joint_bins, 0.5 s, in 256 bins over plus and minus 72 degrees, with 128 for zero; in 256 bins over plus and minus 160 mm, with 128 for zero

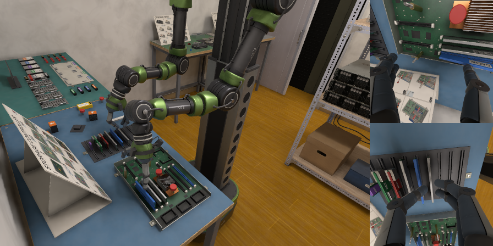R joints -8 -7 108 -9 -66 -165, 472 -178 80, -6 1 -100, -99 10 6, 13, tips 0 -16 145, 12 14 146, -12 15 147. L joints -14 17 82 -26 -94 -83, 590 108 89, 10 -28 -96, 14 96 -26, 126, tips 0 75 146, 12 -74 146, -12 -74 146. Torso joints 752. Base. Camera 908 609 702, -62 -55 -57, -70 71 7

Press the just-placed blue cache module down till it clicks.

128 128 127 128 129 128 27 128 128 128 128 128 128 128 128 128 128 128 128 128 128 128 254 128 128 128 128 128 128 128 128 128 128 128 128 128
